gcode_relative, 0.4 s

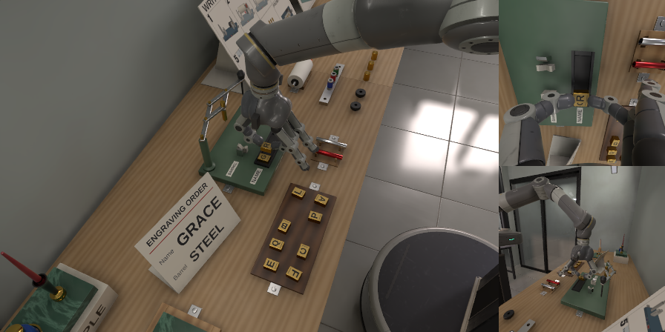R 639 191 906, -1 0 -100, -99 -16 1, 20, tips 0 -24 158, 30 109 169, 0 19 160, -30 106 171. Camera 307 703 1597, 38 -49 -78, -84 -54 -6

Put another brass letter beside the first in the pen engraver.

G91 G1 X-0.7 Y0.7 Z-8.1 A0.0 B0.0 C0.0 S5.1
